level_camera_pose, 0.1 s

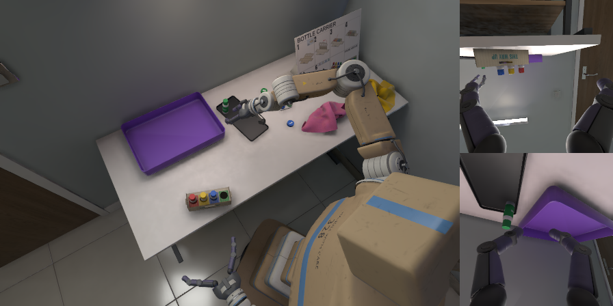R 25 826 601, -55 77 32, -51 -1 -86, 44, tips 0 -31 146, 0 30 146. L -55 888 58, -58 26 77, -80 0 -60, 126, tips 0 101 127, 0 -100 130. Base. Camera 963, 2 89 45, 100 -2 0
R506706400445577532449499414044t500500500i500500500 L486722265442526577420500440126t500500500i500500500 B500500500

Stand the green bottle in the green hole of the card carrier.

R508707415448577538440500420044 Lt500501500i500498499
